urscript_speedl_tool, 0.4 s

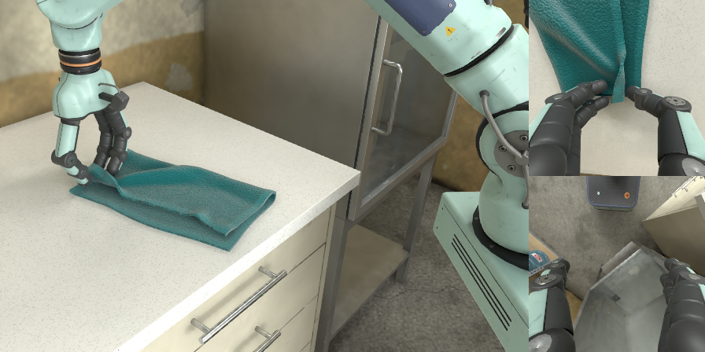R 465 264 1079, 0 100 0, -99 0 -10, 152, tips 0 -92 177, 15 90 178, -15 90 178. L -260 474 777, 0 100 0, -45 0 -89, 30, tips 0 27 176, 15 -25 178, -15 -25 178. Camera 1417, 3 52 85, 100 -5 0

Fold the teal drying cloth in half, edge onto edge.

speedl(in_tool([0.000, 0.000, 0.000, 0.00, 0.00, 0.00]), a=5) # right
rq_move(0) # right
set_thumb([0.000, 0.000, 0.000]) # right
set_index([0.000, 0.000, 0.000]) # right
set_middle([0.000, 0.000, 0.000]) # right
speedl(in_tool([0.001, 0.001, -0.008, 0.00, 0.00, 0.00]), a=5) # left
rq_move(187) # left
set_thumb([0.000, -0.003, 0.000]) # left
set_index([0.000, 0.004, 0.000]) # left
set_middle([0.000, 0.005, 0.000]) # left
